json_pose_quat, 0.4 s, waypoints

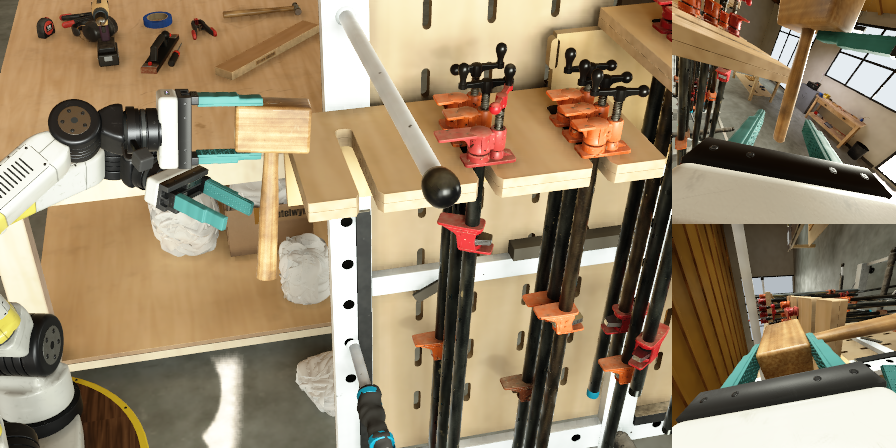R 545 -1 1595, 99 5 -13, -12 -17 -98, 74. L 502 32 1419, 73 -67 -16, -64 -74 21, 66. Camera 451 -1191 2256, 15 80 -58, 98 -19 -2
{"right": {"position": [0.545, -0.001, 1.595], "rotation": [0.441, -0.585, 0.471, -0.491], "gripper": 0.074}, "left": {"position": [0.502, 0.032, 1.419], "rotation": [0.299, 0.734, -0.198, 0.576], "gripper": 0.066}}

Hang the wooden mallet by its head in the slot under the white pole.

{"right": {"position": [0.545, -0.004, 1.595], "rotation": [0.451, -0.578, 0.477, -0.485], "gripper": 0.064}, "left": {"position": [0.501, 0.029, 1.421], "rotation": [0.293, 0.726, -0.210, 0.585]}}
